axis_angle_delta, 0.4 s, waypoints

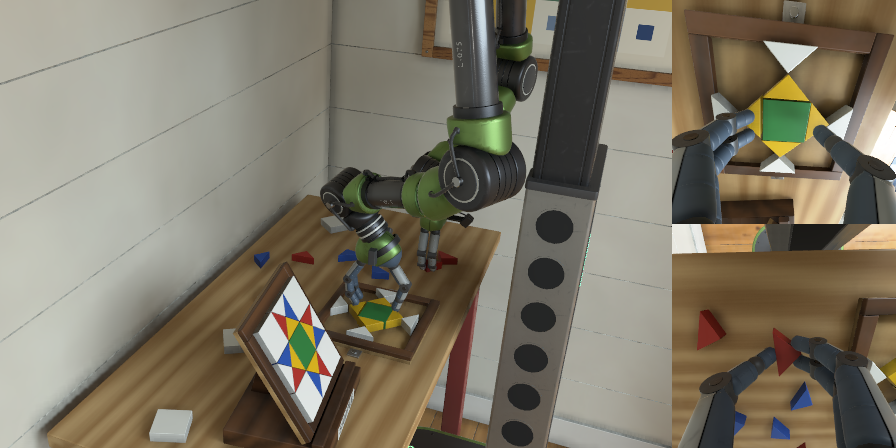R 139 -87 51, 0 1 -100, -7 100 1, 15, tips 0 -16 145, 12 16 146, -12 17 146. L 193 117 53, -1 -1 -100, -100 0 1, 64, tips 0 41 145, 12 -40 147, -12 -40 147. Base. Camera -176 1320 846, 32 -84 -45, -93 -37 3

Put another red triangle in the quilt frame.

right position: 1.8 3.1 2.3; rotation: 0.27 0.05 0.96 18.3; gripper: 0.1; thumb: 0.0 0.6 -0.2; index: 0.0 -0.6 -0.2; middle: 0.0 -0.6 -0.2
left position: 2.8 1.2 2.3; rotation: 0.00 0.00 1.00 14.1; gripper: 4.1; thumb: 0.0 -1.0 0.0; index: 0.0 0.9 0.0; middle: 0.0 0.9 0.0
